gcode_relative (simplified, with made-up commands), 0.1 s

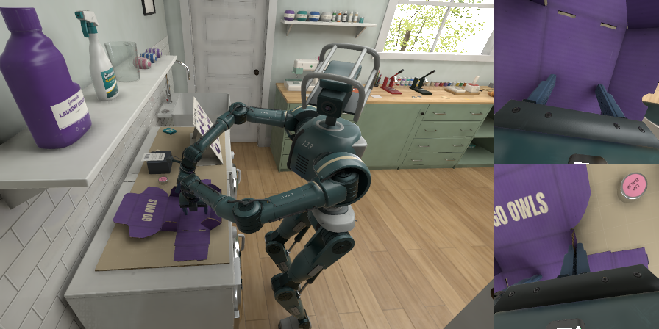R 637 -104 912, 41 2 -91, 0 -100 -2, 3. L 545 10 878, 0 -27 -96, -100 0 0, 76. Base. Camera 415 829 1671, -9 -83 -55, -100 8 4

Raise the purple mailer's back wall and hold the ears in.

T1 G91 G1 X-6.4 Y0.4 Z0.4 A0.2 B-3.5 C-0.1 S4.2
T2 G91 G1 X0.0 Y0.0 Z0.0 A0.0 B0.0 C0.0 S76.2
